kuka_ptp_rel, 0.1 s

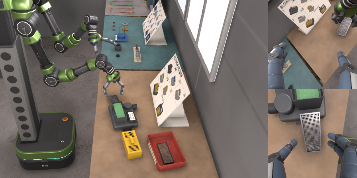R joints 7 9 111 -3 -78 159, 565 -327 916, 2 -28 -96, -99 -12 1, 80, tips 0 -49 146, 12 48 146, -12 48 147. L joints -25 16 125 36 -113 58, 533 -64 1079, 69 -37 -62, -71 -53 -47, 126, tips 0 75 145, 12 -74 147, -12 -74 147. Torso joints 616. Base. Camera 480 -1747 2077, 12 78 -62, 99 -11 5

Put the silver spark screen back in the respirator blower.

R: PTP_REL {A1 0.48, A2 -0.53, A3 -1.12, A4 0.32, A5 1.67, A6 -0.34}
R: GRIP(75.1)
R: SET_thumb({thumb_x 0.0, thumb_y 3.4, thumb_z -0.3})
R: SET_index({index_x 0.0, index_y -4.4, index_z -0.8})
R: SET_middle({middle_x 0.0, middle_y -4.6, middle_z -0.1})
